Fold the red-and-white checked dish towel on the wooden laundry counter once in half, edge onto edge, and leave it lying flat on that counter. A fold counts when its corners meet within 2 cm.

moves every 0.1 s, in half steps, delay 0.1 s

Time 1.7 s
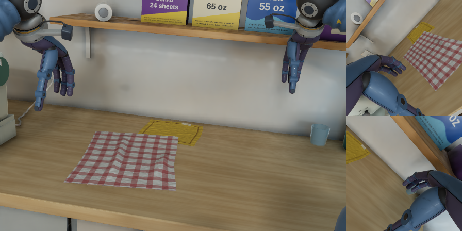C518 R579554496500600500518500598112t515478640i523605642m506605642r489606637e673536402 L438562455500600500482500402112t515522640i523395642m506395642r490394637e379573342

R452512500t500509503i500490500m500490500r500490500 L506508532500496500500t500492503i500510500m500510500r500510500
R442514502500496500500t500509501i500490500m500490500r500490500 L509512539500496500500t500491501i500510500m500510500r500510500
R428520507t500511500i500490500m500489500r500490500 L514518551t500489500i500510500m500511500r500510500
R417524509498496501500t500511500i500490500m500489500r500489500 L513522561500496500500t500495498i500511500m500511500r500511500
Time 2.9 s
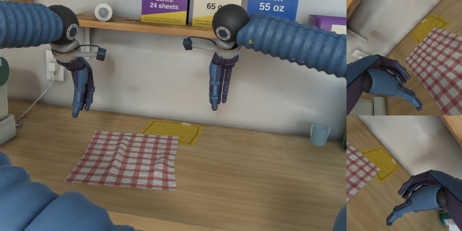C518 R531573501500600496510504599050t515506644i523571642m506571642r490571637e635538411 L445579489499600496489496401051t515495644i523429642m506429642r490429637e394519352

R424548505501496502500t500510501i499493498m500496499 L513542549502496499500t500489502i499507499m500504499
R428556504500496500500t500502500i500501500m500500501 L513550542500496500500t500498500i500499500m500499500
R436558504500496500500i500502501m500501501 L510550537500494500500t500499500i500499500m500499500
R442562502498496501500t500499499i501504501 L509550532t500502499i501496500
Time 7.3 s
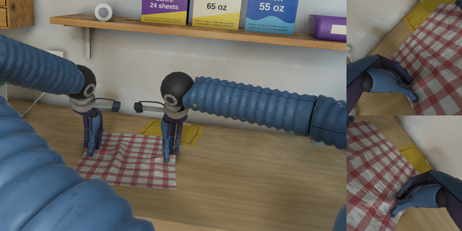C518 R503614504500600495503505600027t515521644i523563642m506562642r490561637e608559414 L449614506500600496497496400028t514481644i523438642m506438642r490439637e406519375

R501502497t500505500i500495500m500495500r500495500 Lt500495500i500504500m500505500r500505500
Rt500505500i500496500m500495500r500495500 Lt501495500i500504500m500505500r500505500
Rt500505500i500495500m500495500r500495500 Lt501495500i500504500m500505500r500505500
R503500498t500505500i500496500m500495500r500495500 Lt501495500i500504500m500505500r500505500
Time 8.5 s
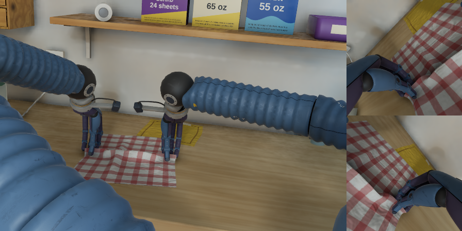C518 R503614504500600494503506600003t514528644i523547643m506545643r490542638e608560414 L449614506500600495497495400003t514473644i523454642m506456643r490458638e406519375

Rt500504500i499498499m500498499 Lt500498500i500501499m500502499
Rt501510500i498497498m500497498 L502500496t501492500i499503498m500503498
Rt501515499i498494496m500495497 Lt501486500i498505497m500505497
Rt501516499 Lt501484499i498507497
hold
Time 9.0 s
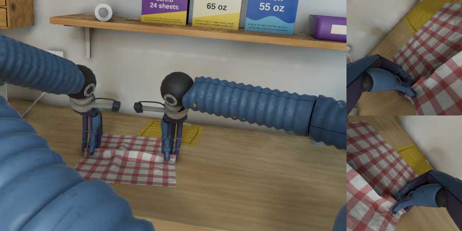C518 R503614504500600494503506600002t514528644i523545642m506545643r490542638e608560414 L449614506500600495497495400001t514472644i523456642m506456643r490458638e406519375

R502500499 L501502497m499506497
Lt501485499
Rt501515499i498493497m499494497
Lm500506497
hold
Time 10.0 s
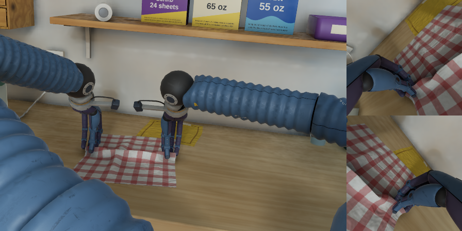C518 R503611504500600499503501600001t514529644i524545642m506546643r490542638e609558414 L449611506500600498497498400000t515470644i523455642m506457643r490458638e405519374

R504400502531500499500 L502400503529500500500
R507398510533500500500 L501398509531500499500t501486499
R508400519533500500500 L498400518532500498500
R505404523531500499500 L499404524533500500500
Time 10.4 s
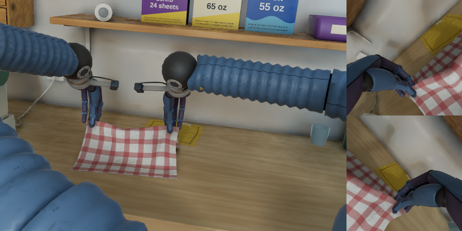C518 R504591507500598521503479598001t514529644i524545642m506546643r490542638e614546413 L449591509501598520497520402000t515470644i524455642m506457643r490458638e401517365

R507414524528500499500 L498414526529500500500
R507426522523500499500e488480493 L498428523523500499500
R507448517517500501500e486492497 L499448517519500500500
R505468511510500501500e487504499 L502468511512500500500
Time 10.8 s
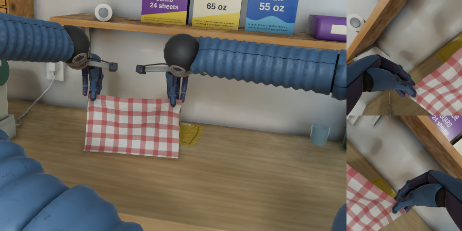C518 R505574513501592539502461592001t514529644i524545642m506546643r490542638e614536411 L448574516502592538497538408000t515470644i524455642m506457643r490458638e399517361

R502484503507500500500e484506501 L502484503
R502494499 L502492499503500501500
hold
hold
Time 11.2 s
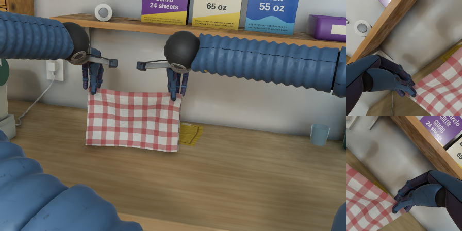C518 R505571515501590543503457590001t514529644i524545642m506546643r490542638e614535410 L448571517501591542497542409000t515470644i524455642m506457643r490458638e398518360

hold
hold
hold
hold
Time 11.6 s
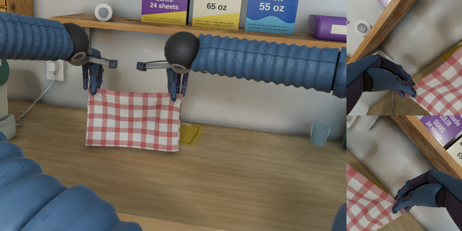C518 R505571515501590543503457590001t514529644i524545642m506546643r490542638e615535410 L448572517501591542497542409000t515470644i524455642m506457643r490458638e398518360

hold
hold
hold
hold
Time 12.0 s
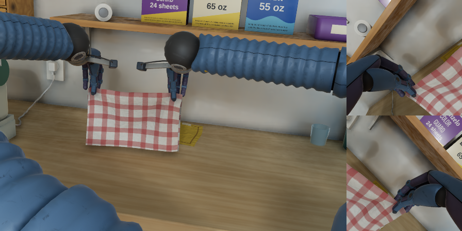C518 R505571515501590543503457590001t514529644i524545642m506546643r490542638e615535410 L448571517501591542497542409000t515470644i524455642m506457643r490458638e398518360

hold
hold
hold
hold
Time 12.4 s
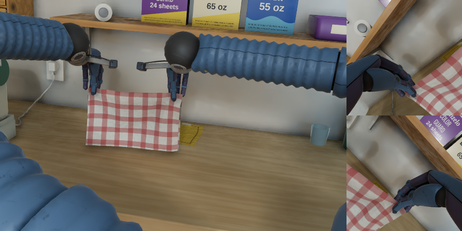C518 R505571515501590543503457590001t514529644i524545642m506546643r490542638e615535410 L448571517501591542497542409000t515470644i524455642m506457643r490458638e398518360

hold
R502496482 L502496484
R501500466 L501500466
R500508438503500501500 L499508436503500501500
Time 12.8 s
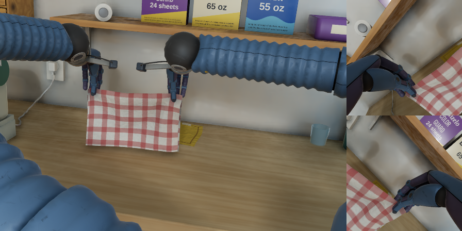C518 R505572513501590543503457590001t514529644i524545642m506546643r490542638e615535410 L448572515501591542497542409000t515470644i524455642m506457643r490458638e397519359

R497518416 L497520416
R498532406503502501500 L496534407504500499500
R498542410503502501500e514532510 L497542408
R500544428502500499500e513556516 L499544426502500499500
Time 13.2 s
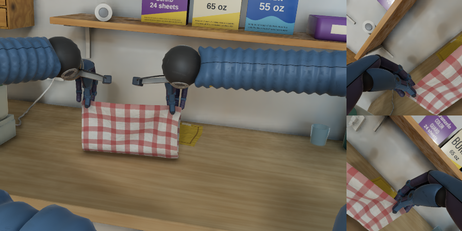C518 R504577496501589545503455589001t514529644i524545642m506546643r490542638e621533410 L447577498501589545497545411000t515470644i524455642m506457643r490458638e386534347

R502536448502500499500e505548511 L504536447
R503530457e497530509 L503530457501502502500i497508496
R499530455 L503528457e492668488
R498538449502500499500 L500538450503500501500e503672479
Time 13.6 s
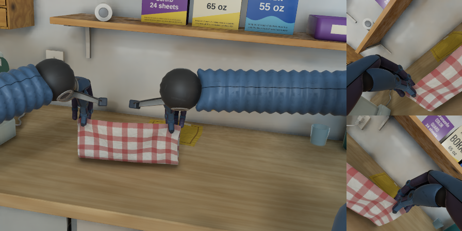C518 R504585485501589546503454589001t514529644i524545642m506546643r490542638e625541412 L447586487502589546497546411000t515470644i523455642m506457643r490458638e379566340

R498550439 L498550439t501486499e511662466
R500556435503500501500 L498558435503500501500e520656454
R501558437503500501500e492550510 L499556436504500499500e525636447
R500554442e491568511 L499552441
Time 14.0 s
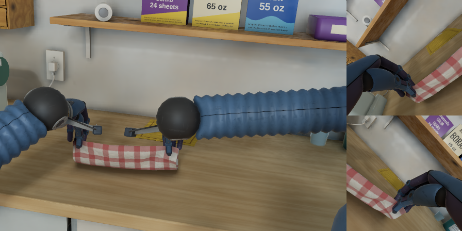C518 R504597473501588548503452587001t514529644i524545642m506546643r490542638e626545413 L447597475502588548497548412000t515470644i523455642m506457643r490458638e382602334

R500548452502502499500e489564509 L501546451
R501534466 L501534466501500502500
R501522476502500499500 L502522477
R500510486 L500510486
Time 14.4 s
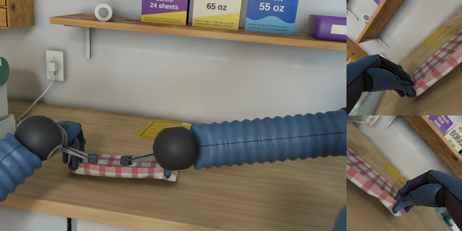C518 R504606464502587549503451587001t514529644i524545642m506546643r490542638e626555415 L446607466502587550497550413000t515470644i523455642m506457643r490458638e386620324

hold
hold
hold
hold
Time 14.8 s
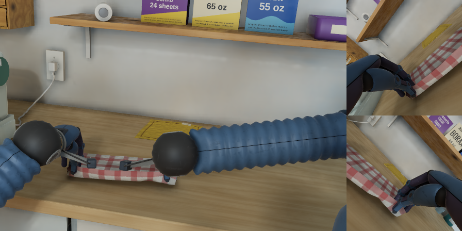C518 R503607463502587550503450587001t514529644i524545642m506546643r490542638e626556415 L446608465502587549497550413000t515470644i523455642m506457643r490458638e387623322

hold
hold
L503496501502500499500
hold
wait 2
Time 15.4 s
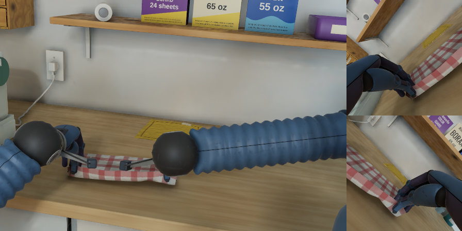C518 R503607463502587550503450587001t514529644i524545642m506546643r490542638e626556415 L446608466502587550497550413000t515470644i523455642m506457643r490458638e387623322

R501496497498500501500t501513499i498494497m500495497r500501500 L502494496498500501500t501487500i499507497m500505498r500499500
R501498497497500502500t501504501i499504500m500504499r499510501 L502494496496500501500t500497501i500497499m500495499r499490501
R502498496493500500500t501492500i501516500m500516499r500516500 L503494498491498501500t500509501i500484500m500483500r500484500
R503498498488500500500t500486500i500517500r500519500 L502496499487498502500t500516500i500482500m499480500r500481500
R502498499479500502500t500485500i500516500m500514500r501512499 L502498499479500502500t500515499i500483500m500486499r501488499
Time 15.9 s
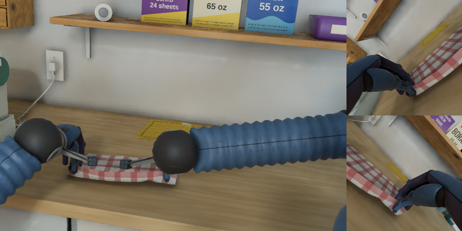C518 R503608463502588547503453588007t515530645i523551642m506552642r489551638e626556415 L446608465501588547497547412005t515470645i523450642m506450642r489449638e386620323

R502500499472500501500m500508500r500511500 L502500499474500500500m500491499r500489500
R502500499467500500500t500497500m500505500 L500500500467500500500
R502504499465500501500 L502502499462500501500
R502506499463500503500 L501504497462500501500
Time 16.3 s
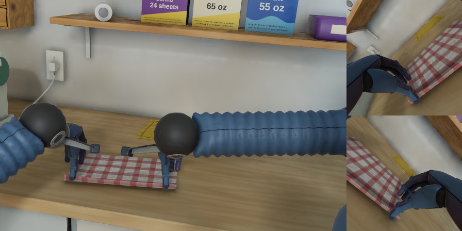C518 R503609462501596530503470595037t515515645i523567642m506567642r490568638e627558415 L446609465501596529497530404036t515484644i523433642m506433642r490432638e382606329

R503506498462500501500 L502506496462500501500
R503504493464498500500 L501504494465500501500
R501504490468498502500e484514501 L501500490468500502500
R500504486472500501500e487492499 L500500486472500501500
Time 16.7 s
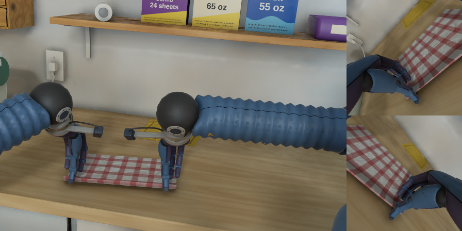C518 R503611460500600503503497600038t515515644i523567642m506567642r489569638e626562415 L446611463500600502497502400036t515484644i523433642m506432642r489431638e379582337

R501500483477500501500e487490499 L500500481478500500500
R501496476 L501498476487500499500
R501498468 L501498468
R501496466 L501494466
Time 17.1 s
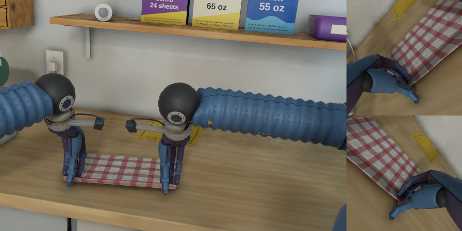C518 R503612456499599486503514599038t515515644i523567642m506567642r489569638e626561415 L446612458500599486497486401036t515484644i523433642m506432642r489431638e379572339

R500496464500502500500 L502496463
R500494464 L502496463
R500492464 L500492464
R502482467 L500482467501500502500
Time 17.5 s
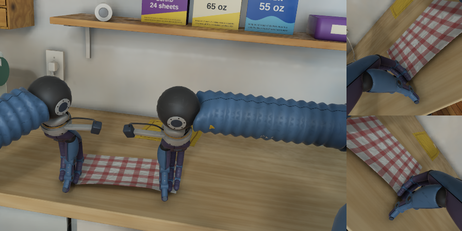C518 R503612449499599486504514599038t515515644i523567642m506567642r489569638e627561415 L446612451500599486497486401036t515484644i523433642m506432642r489431638e379587336

R503470472504500499500e493466497 L500470471504500502500e502532484
R502448477507500500500e493432493 L502448477507500500500e502514492
R501428480509500499500e489430491 L501428480509500499500
R501416483509500499500e489444491 L502416484509500499500
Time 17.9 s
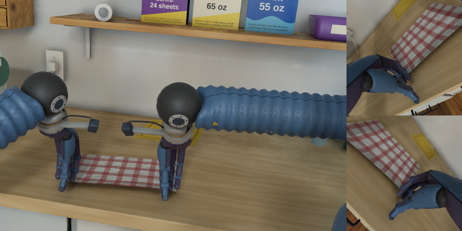C518 R503607443499599489504511599038t515515644i523567642m506567642r489569638e627552414 L446607446500599489497489401036t515484644i523433642m506432642r489431638e380594333

R501416487507500500500e491434487 L501416487507500500500e498490504
R501424490507500500500e492418481 L502422489507500500500e498480508
R503444491506500501500e490442485 L503442491506500501500
R503470493e493476493 L502470496
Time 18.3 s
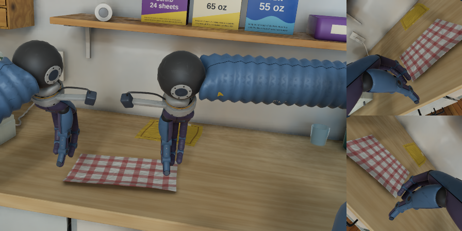C518 R503590441500600495504505600038t515515644i523567642m506567642r489569638e627536411 L446590443500600496497496400036t515484644i523433642m506432642r489431638e380591335

Re492494498 L502484499
R501496497
hold
hold
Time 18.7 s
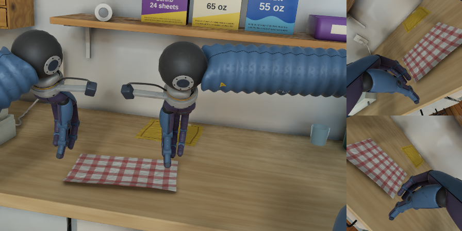C518 R503587441499600496504504600038t515515644i523567642m506567642r489569638e627533410 L446587443500600496497496400036t515484644i523433642m506432642r489431638e379589335

hold
hold
L501496497
hold
hold
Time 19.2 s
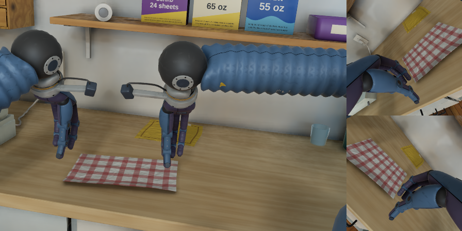C518 R503587441499600496504504600038t515515644i523567642m506567642r489569638e627533410 L446587443500600496497496400036t515484644i523433642m506432642r489431638e379590335

hold
hold
hold
hold
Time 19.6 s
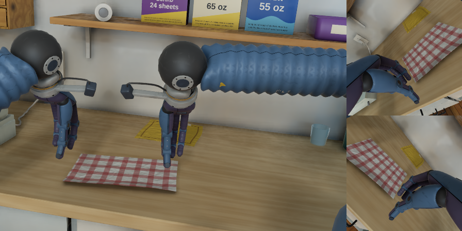C518 R503587441499600496504504600038t515515644i523567642m506567642r489569638e627533410 L446587443500600496497496400036t515484644i523433642m506432642r489431638e379590335

hold
hold
hold
hold
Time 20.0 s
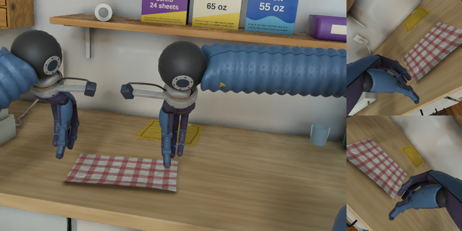C518 R503587441499600496504504600038t515515644i523567642m506567642r489569638e627533410 L446587443500600496497496400036t515484644i523433642m506432642r489431638e379590335

done
